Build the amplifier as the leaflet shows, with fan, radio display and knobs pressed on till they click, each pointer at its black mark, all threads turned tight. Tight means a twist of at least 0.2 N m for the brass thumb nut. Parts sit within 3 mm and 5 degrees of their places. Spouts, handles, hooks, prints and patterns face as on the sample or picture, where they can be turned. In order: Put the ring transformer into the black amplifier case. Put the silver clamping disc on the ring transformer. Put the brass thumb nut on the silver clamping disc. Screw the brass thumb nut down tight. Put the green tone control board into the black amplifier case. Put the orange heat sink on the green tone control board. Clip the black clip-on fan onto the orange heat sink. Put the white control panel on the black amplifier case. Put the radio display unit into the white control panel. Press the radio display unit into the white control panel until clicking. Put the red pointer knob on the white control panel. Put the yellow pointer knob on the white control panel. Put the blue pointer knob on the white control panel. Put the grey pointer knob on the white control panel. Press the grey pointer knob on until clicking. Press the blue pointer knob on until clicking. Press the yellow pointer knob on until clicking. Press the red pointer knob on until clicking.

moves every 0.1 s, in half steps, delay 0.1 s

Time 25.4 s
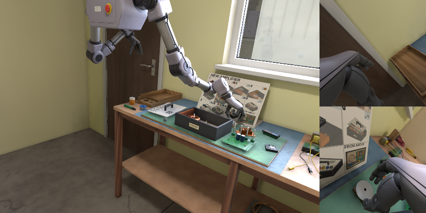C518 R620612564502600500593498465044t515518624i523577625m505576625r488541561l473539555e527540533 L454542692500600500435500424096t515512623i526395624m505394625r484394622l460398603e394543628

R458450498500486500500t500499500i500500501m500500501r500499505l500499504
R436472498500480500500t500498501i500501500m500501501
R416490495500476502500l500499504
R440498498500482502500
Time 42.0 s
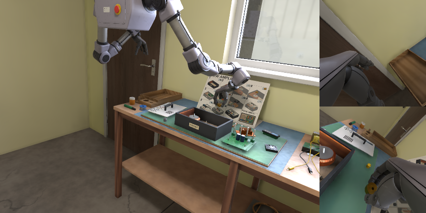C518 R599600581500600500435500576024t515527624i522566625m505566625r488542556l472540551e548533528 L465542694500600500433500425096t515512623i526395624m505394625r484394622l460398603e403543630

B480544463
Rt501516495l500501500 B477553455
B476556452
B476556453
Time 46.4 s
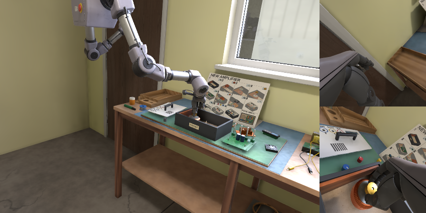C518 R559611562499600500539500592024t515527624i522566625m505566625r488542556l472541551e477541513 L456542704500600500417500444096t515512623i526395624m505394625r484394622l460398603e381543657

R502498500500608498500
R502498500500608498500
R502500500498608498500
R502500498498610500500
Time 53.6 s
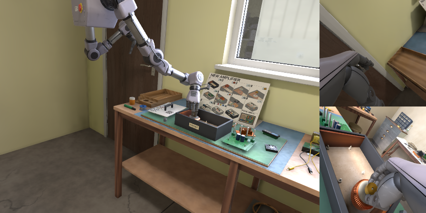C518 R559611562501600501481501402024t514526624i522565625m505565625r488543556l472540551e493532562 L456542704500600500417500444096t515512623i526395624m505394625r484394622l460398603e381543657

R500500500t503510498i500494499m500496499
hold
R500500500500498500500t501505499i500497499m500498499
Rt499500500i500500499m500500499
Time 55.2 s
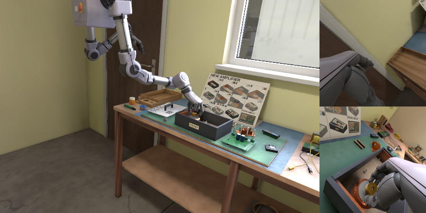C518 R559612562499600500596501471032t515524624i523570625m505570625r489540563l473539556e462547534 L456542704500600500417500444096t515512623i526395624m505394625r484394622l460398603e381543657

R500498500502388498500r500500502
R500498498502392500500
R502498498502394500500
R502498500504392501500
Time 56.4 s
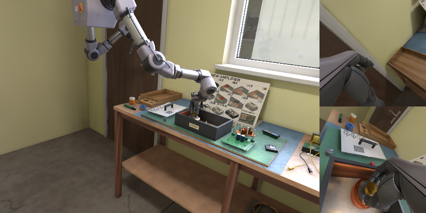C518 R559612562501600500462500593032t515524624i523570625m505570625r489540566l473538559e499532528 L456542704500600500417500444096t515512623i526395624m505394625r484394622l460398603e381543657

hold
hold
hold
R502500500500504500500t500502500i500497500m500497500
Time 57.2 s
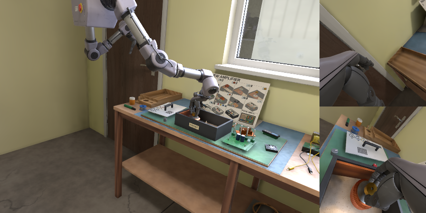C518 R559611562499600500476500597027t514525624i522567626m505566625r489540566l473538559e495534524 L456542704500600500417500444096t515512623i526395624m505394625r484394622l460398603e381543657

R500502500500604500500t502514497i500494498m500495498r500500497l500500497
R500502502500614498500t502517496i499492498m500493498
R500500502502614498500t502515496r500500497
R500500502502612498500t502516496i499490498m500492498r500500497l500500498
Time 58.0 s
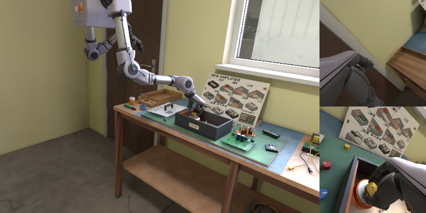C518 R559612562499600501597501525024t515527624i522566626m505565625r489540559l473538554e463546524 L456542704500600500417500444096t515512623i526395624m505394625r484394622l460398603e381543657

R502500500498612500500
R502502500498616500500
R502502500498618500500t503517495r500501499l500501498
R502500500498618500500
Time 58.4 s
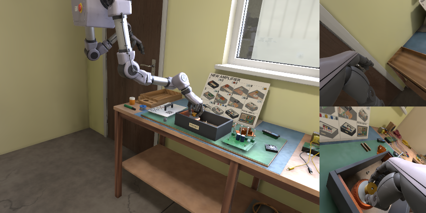C518 R559612562500600502585501447024t514526624i522565625m505565625r488541557l472539552e465547541 L456542704500600500417500444096t515512623i526395624m505394625r484394622l460398603e381543657

R502500500498614502500
R502500500498614502500i499492498r500501499
R502500500498614502500
R500500500498600502500
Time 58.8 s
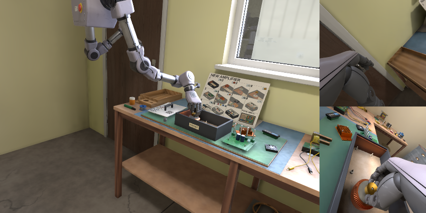C518 R559612562501600501520501402024t514526624i522565625m505565625r488543556l472540551e481539556 L456542704500600500417500444096t515512623i526395624m505394625r484394622l460398603e381543657

R500498500497582504500
R500498500500550502500
R502500500500522502500
R500500500
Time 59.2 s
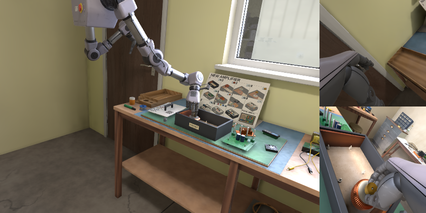C518 R559612562501600500481501402024t515526624i522566626m505565625r488543555l472540551e493532562 L456542704500600500417500444096t515512623i526395624m505394625r484394622l460398603e381543657

hold
hold
Rt502513497i500494498m500495498
R502500500500498500500t501505499i500497499m500498499
R502500500500492500500t500499500i500500501m500501500
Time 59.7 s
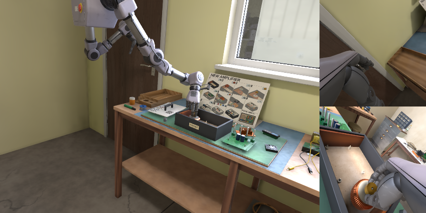C518 R559612562500600500481500402025t515526624i522566625m505565625r488543555l472540551e493532562 L456542704500600500417500444096t515512623i526395624m505394625r484394622l460398603e381543657

R500500500500482500500i500501500
R502500500500458500500
R502500500500434500500t500499500i500501500m500501500
R500500500500410500500t500498500i500502500m500502500
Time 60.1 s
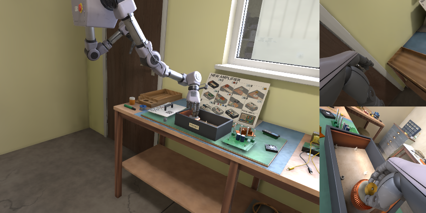C518 R559612562500600500510500400028t514524624i522568626m505567625r488543555l472540551e485537558 L456542704500600500417500444096t515512623i526395624m505394625r484394622l460398603e381543657

R500500500500398498500t500497500i500502500m500503500
R500502500500390498500t500499500
R498502500500386500500i500502500m500502500r500499503l500499502
R500500500502388500500t500501500r500498506l500499504
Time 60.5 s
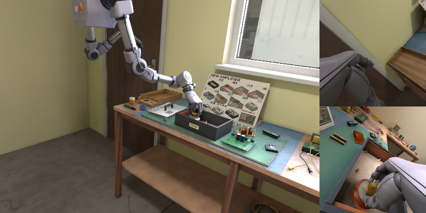C518 R559612562499600500576500435032t514522624i523570626m505570625r488542556l472539551e468546545 L456542704500600500417500444096t515512623i526395624m505394625r484394622l460398603e381543657

R500500500502388498500r500497506l500499505
R500500498502386498500r500499506l500499505
R498500498502388498500r500500504l500499504
R500500500502390500500r500500503l500499503
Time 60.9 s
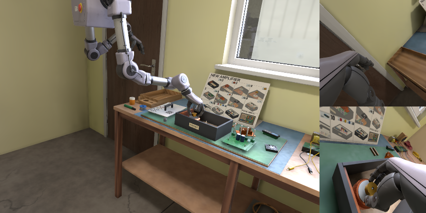C518 R559612562499600500600501508032t514523624i523571626m505570625r489540564l473538558e462547528 L456542704500600500417500444096t515512623i526395624m505394625r484394622l460398603e381543657

R502500500502390500500r500500502
R502500500502392500500
R502498500504392501500
R500498500504392503500
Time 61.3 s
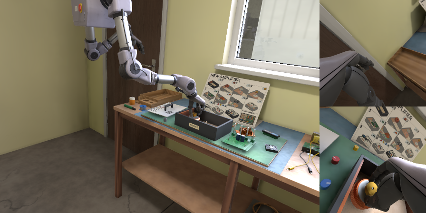C518 R559612562500600499566501575032t514523624i523571626m505570625r489540566l473537559e471543515 L456542704500600500417500444096t515512623i526395624m505394625r484394622l460398603e381543657

R500498500502388502500
R500498500502388502500
R500498502501388504500
R502496502501400504500
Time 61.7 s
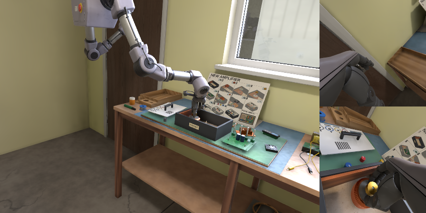C518 R559612561501600499492501600032t514523624i523571626m505570625r489540566l473537559e490536520 L456542704500600500417500444096t515512623i526395624m505394625r484394622l460398603e381543657

R500496502501420504500
R498498502501450504500
hold
R498500500500496502500
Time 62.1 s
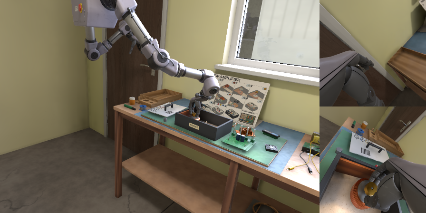C518 R559612562500600500455500589032t514523624i523571626m505570625r489540566l473537559e501531530 L456542704500600500417500444096t515512623i526395624m505394625r484394622l460398603e381543657

R498500500
Ri500497500m500499500
R500498500500504502500t501504501i499494500m500495500
R500498500500510502500i499493500m500495500
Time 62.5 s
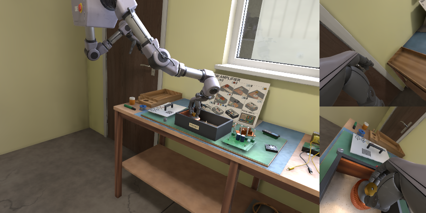C518 R559612562499600500456500590030t515524624i522568626m505569625r489540566l473537559e501531530 L456542704500600500417500444096t515512623i526395624m505394625r484394622l460398603e381543657

R500500500500530500500t501500500m500495500
R500502500500552500500t501506498i500496498m500498499
R500502498500578500500t501513496i500494497m500497498r500500497l500501498
R500502498500602500500t501520495i499491497m500495497l500500497
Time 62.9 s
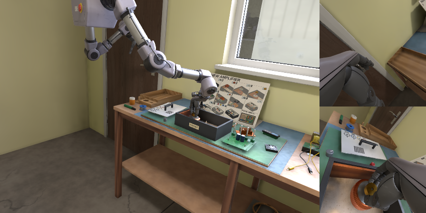C518 R559612562499600500489500599026t515525624i522566625m505566625r489540565l473538559e492535521 L456542704500600500417500444096t515512623i526395624m505394625r484394622l460398603e381543657

R498500500500612500500t501517496m500494498r500500497
R500500502500614498500i499489498m500493498r500500497l500500498
R500500502500614498500i499489497l500500498
R500500502500614498500t503516496r500500497l500500498
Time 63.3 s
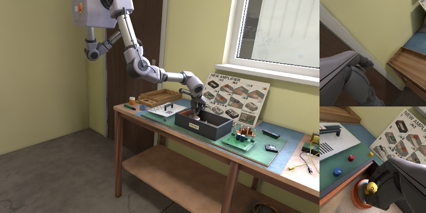C518 R559612562498600500563501577024t514526624i522566626m505566625r489540561l473538555e473542515 L456542704500600500417500444096t515512623i526395624m505394625r484394622l460398603e381543657

R500500500500612498500
R500500500498610498500r500501497l500501498
R502500502498610500500
R502500502498612500500
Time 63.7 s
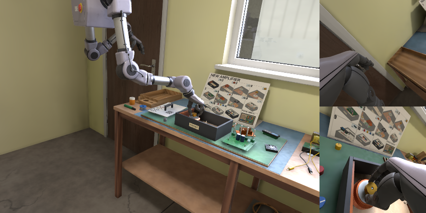C518 R559612562499600501600501510024t514526624i522566625m505565625r488541558l473538553e462547527 L456542704500600500417500444096t515512623i526395624m505394625r484394622l460398603e381543657

R502500502496614499500r500501498l500501498
R502500500496616499500
R502500500498614500500
R502500500498614500500
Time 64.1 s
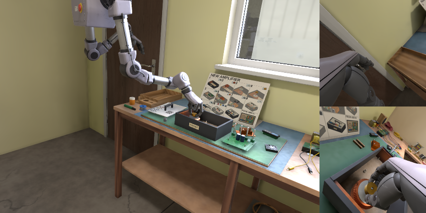C518 R559612562500600502576501435024t514526624i522566625m505565625r488542556l472539551e467546544 L456542704500600500417500444096t515512623i526395624m505394625r484394622l460398603e381543657

R502500500496618501500
R502500500498618502500
R500498500498602502500
R500498500498584502500
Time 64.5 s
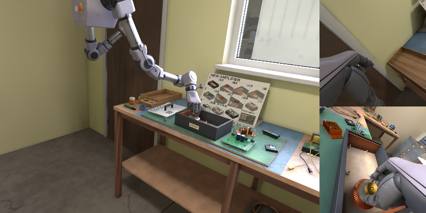C518 R559612562501600501507501400024t514526624i522566625m505565625r488542556l472539551e485537558 L456542704500600500417500444096t515512623i526395624m505394625r484394622l460398603e381543657

R500498500498558502500
R500498500498528502500
hold
Rt503514496i499492498m500496498r500501500l500501500
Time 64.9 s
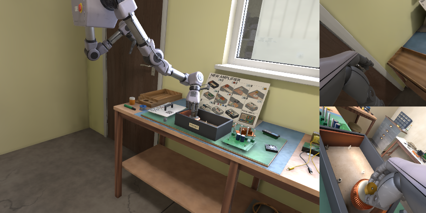C518 R559612562501600500480500402024t514526624i522566625m505565625r488542556l472539551e493532562 L456542704500600500417500444096t515512623i526395624m505394625r484394622l460398603e381543657

Rt503512497i499493499m500497499
hold
hold
R502500500
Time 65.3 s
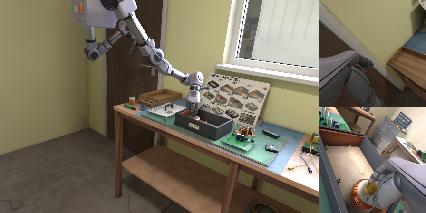C518 R559612562500600500481500402025t515526624i522566626m505566625r488543556l472540551e493531562 L456542704500600500417500444096t515512623i526395624m505394625r484394622l460398603e381543657

hold
hold
R502498498t502509498i500494498m500497499
R502498498502496500500t500503500i500498500m500499500
R502498500500490500500t500499500i500501500m500501500
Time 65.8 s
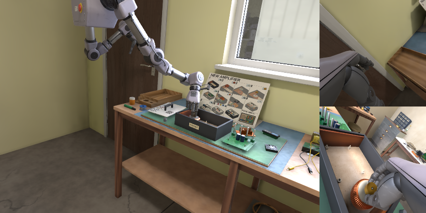C518 R559612562500600500481500402025t515526624i522566626m505566625r488543556l472540551e493532562 L456542704500600500417500444096t515512623i526395624m505394625r484394622l460398603e381543657

R502500500500482500500
R502500500500460500500i500501500m500501500
R502500500500434500500t500499500i500501500m500501500
R498502500500410500500t500497500i500503500m500503500
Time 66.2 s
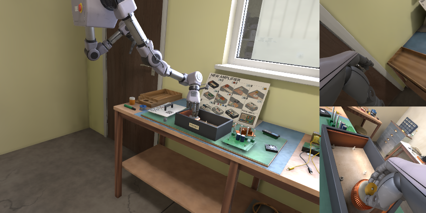C518 R560611562500600500502500400028t515524624i522568626m505568625r488543556l472540551e485537558 L456542704500600500417500444096t515512623i526395624m505394625r484394622l460398603e381543657

R500502500502398498500
R500500500502390498500t500499500r500500501l500500501
R500500500500388498500t500501500i500501500r500499505l500499504
R500500500500386498500i500501499r500499505l500499504
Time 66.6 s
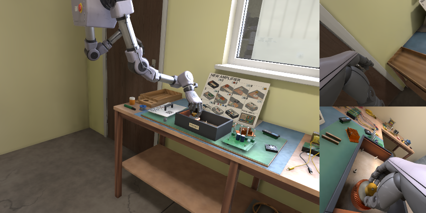C518 R560612562499600501568501427033t514522624i523571626m505570625r488543556l472540552e468546545 L456542704500600500417500444096t515512623i526395624m505394625r484394622l460398603e381543657

R498502500502386498500t501501500i500500499r500499505l500499505
R498500500502388500500r500499505l500499504
R500500500502388500500r500499504l500499503
R502500500502390498500r500499503l500499502
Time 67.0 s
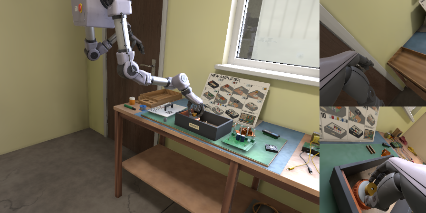C518 R559612562499600499600501499033t515523624i523571625m505570625r489541564l473538558e462547529 L456542704500600500417500444096t515512623i526395624m505394625r484394622l460398603e381543657

R500500498504392499500
R500500498504392501500
R502498500502394502500
R502498502502390502500
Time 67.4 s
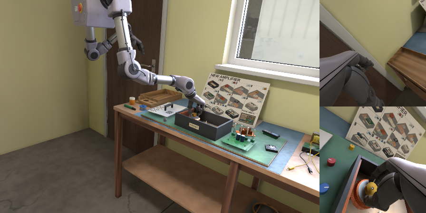C518 R559612562500600499573500569033t515523624i523571625m505570625r489540566l473538559e472543516 L456542704500600500417500444096t515512623i526395624m505394625r484394622l460398603e381543657

R500498500502388502500
R500498500504386503500
R502496500504388503500
R502496502504400503500
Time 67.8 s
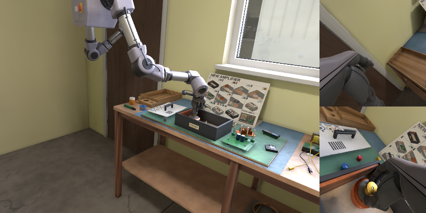C518 R559612561501600499502501600033t515523624i523571625m505570625r489540566l473538559e491536520 L456542704500600500417500444096t515512623i526395624m505394625r484394622l460398603e381543657

R500496502501422504500
R496498501499452504500
R498498502499480504500
R498500500
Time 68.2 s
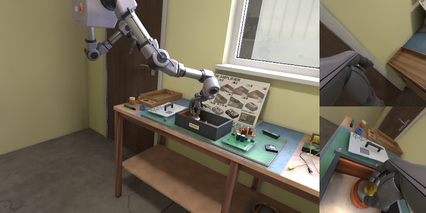C518 R559612562500600500455500590033t515523624i523571625m505570625r489540566l473538559e501531530 L456542704500600500417500444096t515512623i526395624m505394625r484394622l460398603e381543657

hold
Rt500501500m500499500
R500500500500504500500t500505500i500496500m500495500
R500500500500510500500m500495500
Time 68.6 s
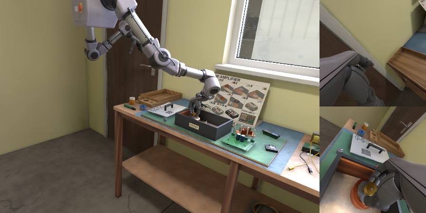C518 R559612562499600500455500589032t515524624i523571625m505570625r489540566l473538559e502531530 L456542704500600500417500444096t515512623i526395624m505394625r484394622l460398603e381543657

R498500500500528500500t500502500i500496500m500495500
R498500500500552500500t500503499i500499500m500499499
R498502500500580500500t501510497i500497499m500497498r500500499l500500499
R500502500500600500500t502517495i500494498m500494497r500500497l500500497
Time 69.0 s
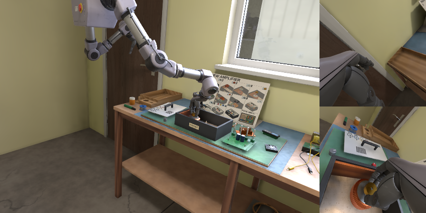C518 R559612562499600500481500598027t515525624i522568625m505566625r489540566l473538559e492535521 L456542704500600500417500444096t515512623i526395624m505394625r484394622l460398603e381543657

R500500502500612500500t502518495i499492498m500492497
R500500502500614498500t502516496r500500497l500500498
R500498502502614498500r500500497l500500498
R499498504502612498500l500500498
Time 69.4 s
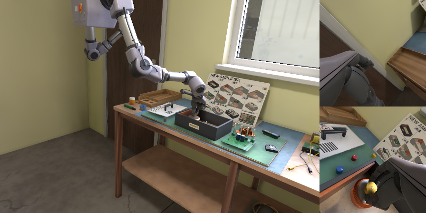C518 R559612561499600500556501583024t515527624i522567625m505565625r489540562l473538556e473542515 L456542704500600500417500444096t515512623i526395624m505394625r484394622l460398603e381543657

R501500504500608498500r500500497l500500498
R501500504498610498500
R501498504498610498500r500501497l500501498
R504498503498616498500
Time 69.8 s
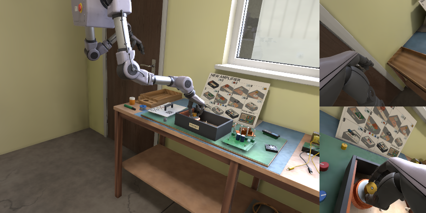C518 R559612561499600501598501520024t515527624i522567625m505565625r489540559l473538554e462547527 L456542704500600500417500444096t515512623i526395624m505394625r484394622l460398603e381543657

R504500503498614500500
R504498503498618500500t503517495r500501499l500501499
R504498503498618500500
R504498503496618499500
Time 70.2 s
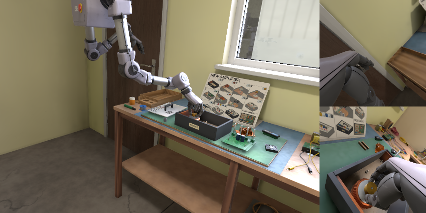C518 R559612561500600502581502442024t515527624i522567625m505565625r488542557l472539552e467546544 L456542704500600500417500444096t515512623i526395624m505394625r484394622l460398603e381543657

R504498501496614501500
R504498501498616502500
R504498501498604502500
R504496499498586502500
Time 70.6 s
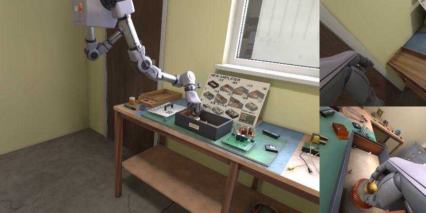C518 R559612562501600501515501401024t514527624i522567625m505565625r488542556l472539552e485537558 L456542704500600500417500444096t515512623i526395624m505394625r484394622l460398603e381543657

R504496499498558502500
hold
hold
Rt504516496m500493498r500501499l500501499
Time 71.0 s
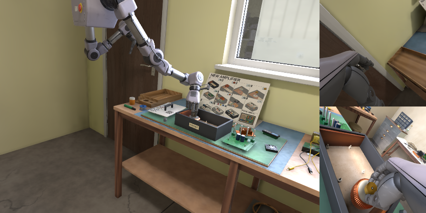C518 R559612562500600500481500402024t514527624i522567625m505565625r488542556l472539552e493532562 L456542704500600500417500444096t515512623i526395624m505394625r484394622l460398603e381543657

Rt502508498i500497499m500497499
R504498499500498500500t499500500i500501500m500500499r500499500l500499500
R504498499500492500500t500499500m500501500r500499501l500499501
R502498498500482500500
R502498500500458500500t501500500i500501500m500501500
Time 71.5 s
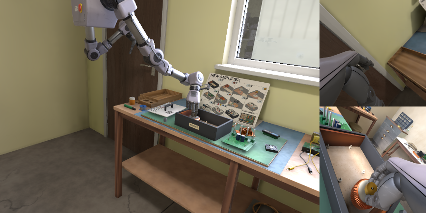C518 R559612562500600501485501401028t513525624i522568625m505567625r488542556l472539552e491533561 L456542704500600500417500444096t515512623i526395624m505394625r484394622l460398603e381543657

R502498500500434500500t501499500i500502500m500502500
R500500500500410500500
R500500500500396498500
R498502500500388498500
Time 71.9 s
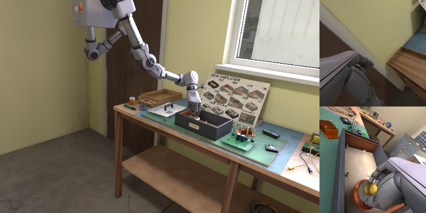C518 R560611562500600501535501406031t514524624i523570625m505569625r488542556l472539552e476542552 L456542704500600500417500444096t515512623i526395624m505394625r484394622l460398603e381543657

R498502498500388498500i500499500
R500500500500388498500i500499500m500501500r500499503l500499502
R500500500500386498500
R500500498502388500500
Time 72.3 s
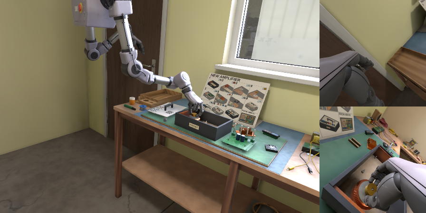C518 R559612562500600500592500461031t515523624i522569625m505570625r488541558l473539553e463547536 L456542704500600500417500444096t515512623i526395624m505394625r484394622l460398603e381543657

R500500498502390500500i500501500l500500501
R500498500502390498500r500500501l500500501
R500500500502392498500l500500501
R500500500502392500500
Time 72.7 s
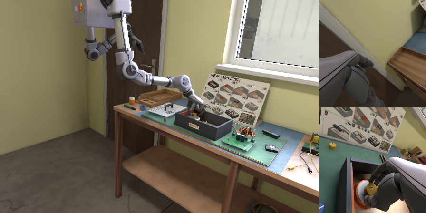C518 R559612562500600499593500537031t515523624i523570625m505570625r488541560l473538554e465545521 L456542704500600500417500444096t515512623i526395624m505394625r484394622l460398603e381543657

R502498500502392502500r500499502l500500502
R502498500504390503500r500499504l500499503
R502498500504388503500r500499504l500499503
R502498500502386502500r500500503l500499503
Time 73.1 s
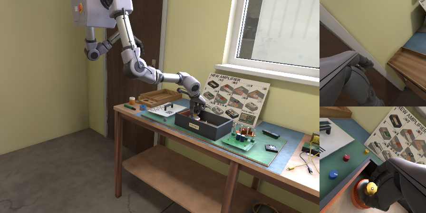C518 R559612562500600499541501591031t514524624i523570625m505570625r489540563l473538557e481539514 L456542704500600500417500444096t515512623i526395624m505394625r484394622l460398603e381543657

R502498500502386502500r500500502
R500496500501402504500l500500501
R500496502501422504500
R498498502501450504500
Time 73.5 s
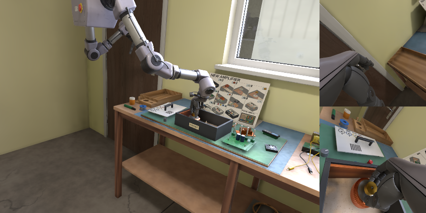C518 R559612561501600500469501595031t514524624i523570625m505570625r489540566l473537559e499532527 L456542704500600500417500444096t515512623i526395624m505394625r484394622l460398603e381543657

hold
R498500500500496502500
hold
hold
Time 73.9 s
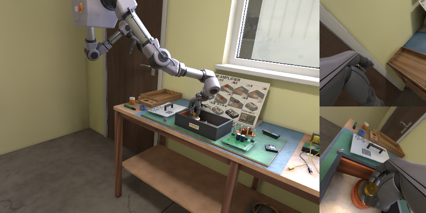C518 R559612561500600500455500589031t514524624i523570625m505570625r489540566l473537559e502530530 L456542704500600500417500444096t515512623i526395624m505394625r484394622l460398603e381543657

R500498500500506500500t501501500m500499500
R498500500500514500500t501504500i500496500m500496500
R498500498500534500500t500505500m500495500
R500500500500558502500t500501500i500496500m500495500
